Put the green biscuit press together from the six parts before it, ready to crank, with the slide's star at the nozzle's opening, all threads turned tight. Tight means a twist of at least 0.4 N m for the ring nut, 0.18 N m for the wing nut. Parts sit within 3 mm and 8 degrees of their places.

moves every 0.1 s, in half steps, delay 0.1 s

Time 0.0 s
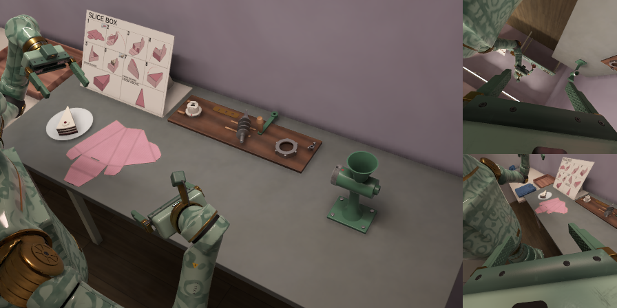C547 R434718428444543571578499562110e438754357 L369706514558544431560534573110e301745552

hold
B501500500
B503498500
R500500500 L500500500 B506496499
B509494499
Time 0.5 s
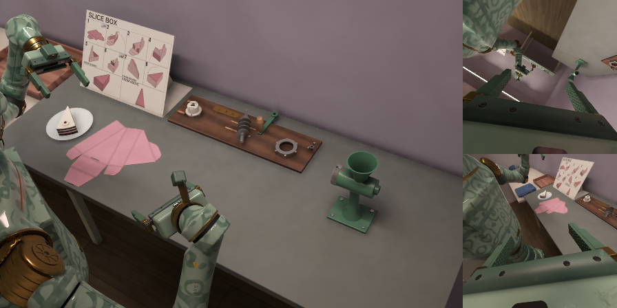C547 R435718428444543571578499562110e440754357 L370706514558544431560534573110e302745552

B512493499
B514491498
B517489498
B520488498
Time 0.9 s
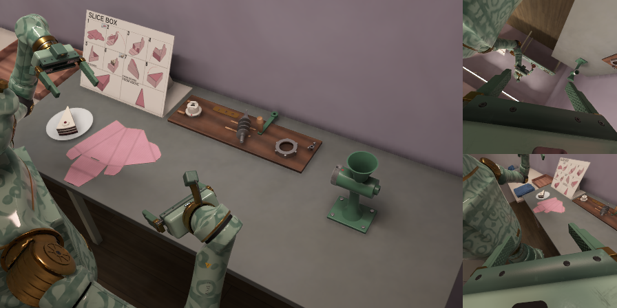C547 R442718428444543571578499562110e446754356 L377706514558544431560534572110e310745552

B522487498
B524485497
B526484497
B528483497
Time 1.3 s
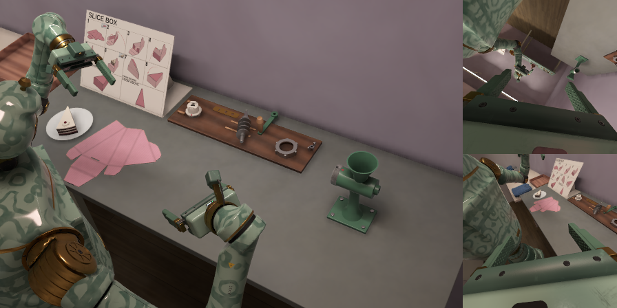C547 R454718427445543572579499561110e458754356 L390706514557544431561534572110e323745553

B529482496
B530481496
B531480496
B532480497
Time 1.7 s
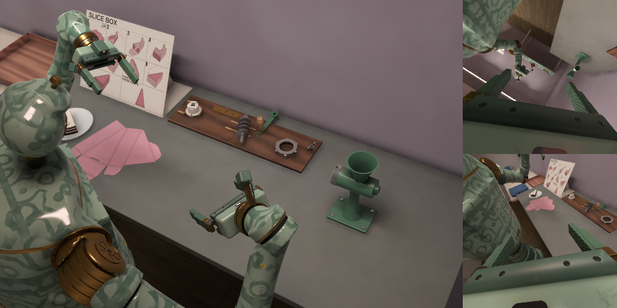C547 R470718426446543572580499561110e473754354 L407706513556544430562534571110e340745553

B532480497
B532480496
B532480496
B531481496
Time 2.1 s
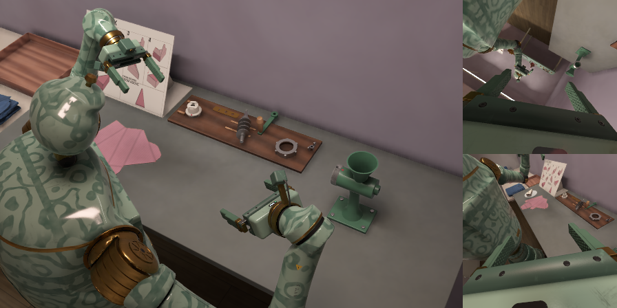C547 R486718425446543573580499560110e488754353 L424706513556544429562534570110e358745553

B531481497
B530482497
B528483497
B526484497
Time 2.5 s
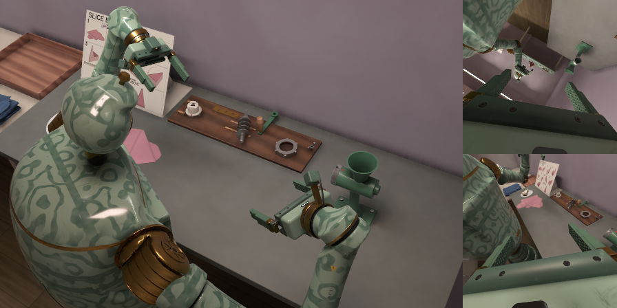C547 R502718424447543573581499559110e503754352 L441706512555544429563534570110e374745553

B525484497
B523485497
B521487497
B518489498
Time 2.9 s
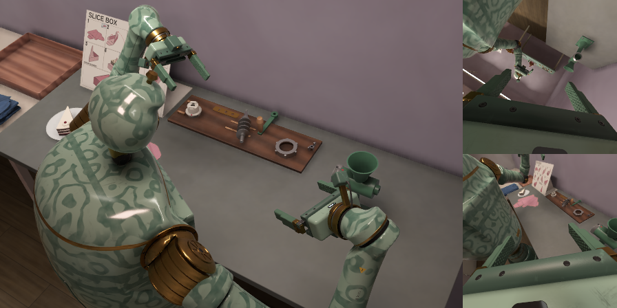C547 R514718422448543574581499558110e514754351 L453706511554544428564534569110e387745553

B516491498
B513492499
B510494499
B507495499
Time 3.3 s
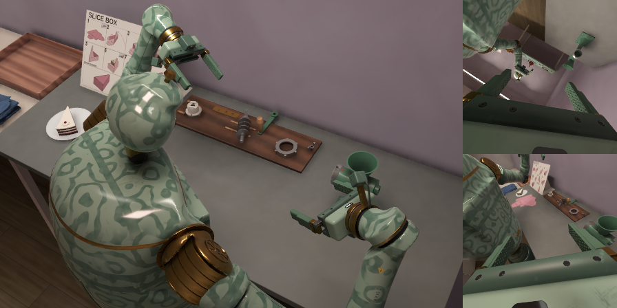C547 R521718422448543574582499558110e520754350 L460706511554544428564534569110e395745553

B504497499
hold
hold
L498502501502496503460
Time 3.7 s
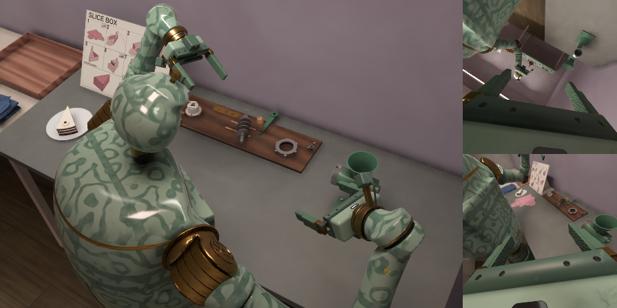C547 R522718421448543574582499558110e522754350 L461706511554544428564534569110e396745553

L502506503506490508460
L505510506509482516460
L507514510512476521460
L507516513515474521460
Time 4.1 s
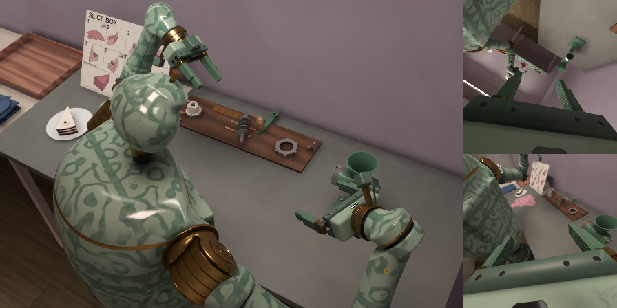C547 R522718421448543574582499558110e522754350 L463708512557554438551536578041e393739555

L507518513515472521500
L508520514514470522500
L509522516512470521500
L507524517513470518500e487466507
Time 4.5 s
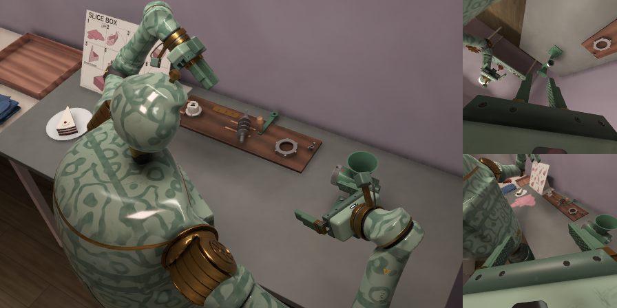C547 R522718421448543574582499558110e522754350 L465712516558569457527534590030e389730557

L508526519513468518500e495470506
L510530520513466518500e499472506
L511532522512466516500
L511534522512468516500
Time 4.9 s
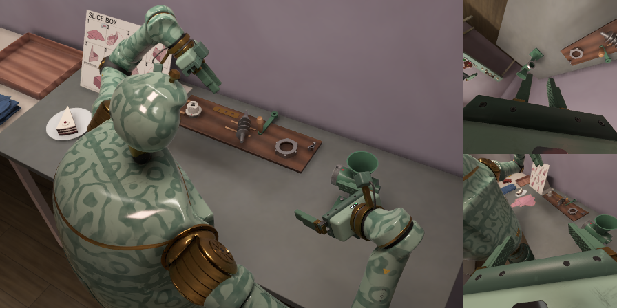C547 R522718421448543574582499558110e521754350 L467719520557579478500527596030e388724558

L512536523512468513500
L512540523512466513500
L510542525512464513500
L511544526511464512500
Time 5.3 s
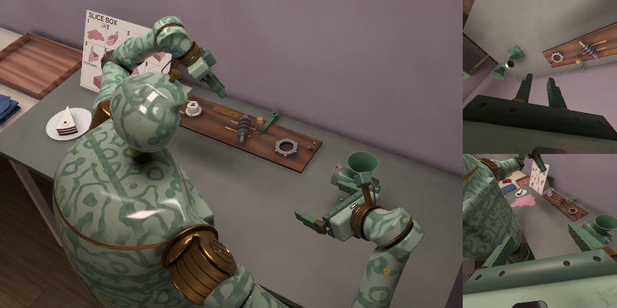C547 R521718421448543574582499558110e521754350 L470728525551586499473517595030e392721559

L513548528511464509500
L512552531511464509500
L512556531511464509500
L512560531510464507500
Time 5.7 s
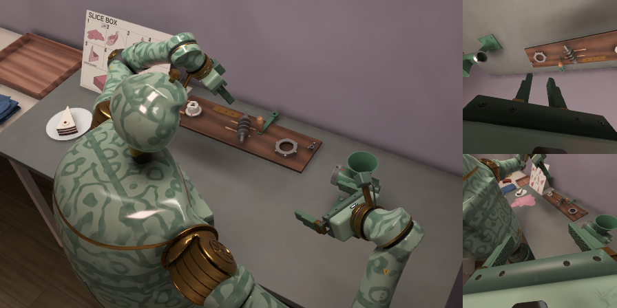C547 R521718421448543574582499558110e521754350 L473739532542589518447508585030e396722560

L511564532511464505500e513506501
L509568533511464505500e513500501
L508572536510462503500e511494502
L510576535508462501500e515478504
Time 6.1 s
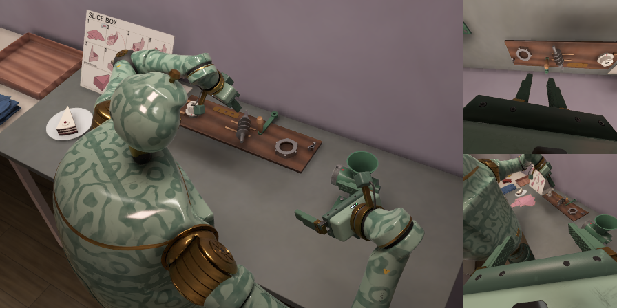C547 R521718421448543574582499558110e521754350 L475754539532588535426500567030e399723560

L508582536507462503500e523462505
L507588537506462501500e528462505
L502594538503462498500e534470500
L498598536499462498500e532494499
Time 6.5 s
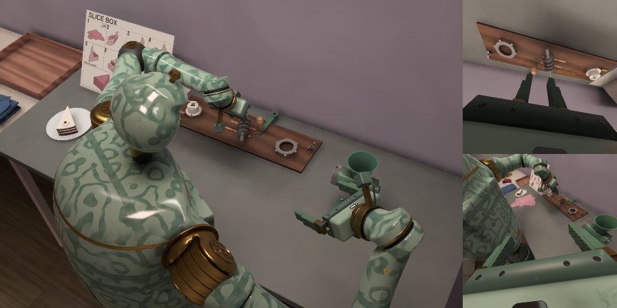C547 R522718421448543574582499558110e521754350 L477773547520586546410497543030e405716561

L496600535496462498500e529516496
L495592528492466499500
L495578521487470499500
L495558514488480501500
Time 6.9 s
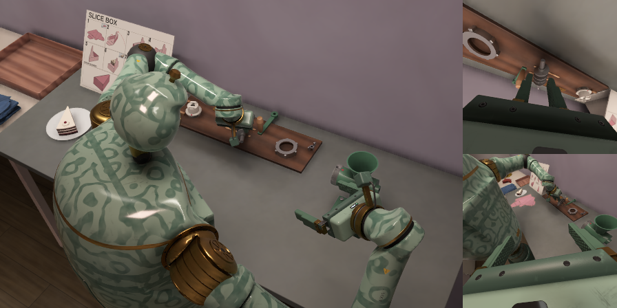C547 R522718421448543574582499558110e521754350 L477793554508589545402500518030e410721560

L497534510493490500500
L498516504
hold
hold
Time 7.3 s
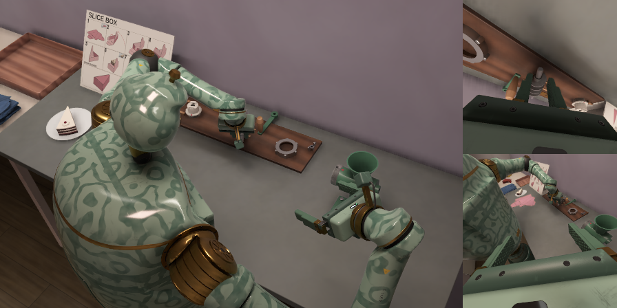C547 R521718421448543574582499558110e521754350 L476798555506590542401500514030e410724559

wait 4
L500498500
hold
hold
hold
L501514504500498500500
L501530509500496497500
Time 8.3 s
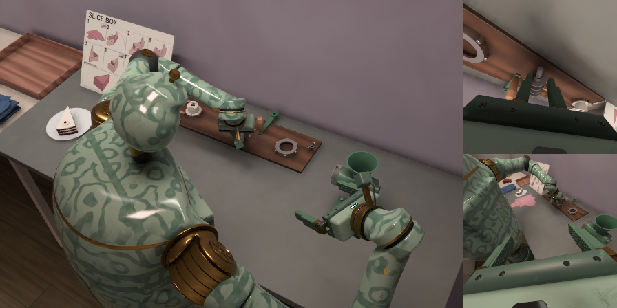C547 R521718421448543574582499558110e521754350 L477799556506590542401500513030e410724559

L503536510
L501532509
L500524507
L501514504
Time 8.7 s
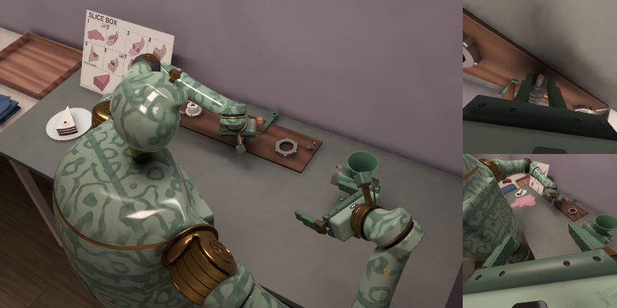C547 R522718421448543574582499558110e521754350 L477806558506590542401501512030e411728558

L498506501
hold
hold
L500500500500500500470
